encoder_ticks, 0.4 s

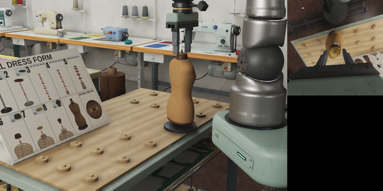R joints 89 -3 16 128 1 56 -14, 140 -318 287, 0 0 -100, 87 50 0, 48. Torso joints 570. Base. Camera 580 881 492, -24 -93 -27, -97 25 -1
3063,2008,2230,3501,2062,2684,1891,48,570,0,0,2048

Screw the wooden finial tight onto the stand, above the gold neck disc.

3059,1994,2226,3481,2064,2717,1887,48,570,0,0,2048
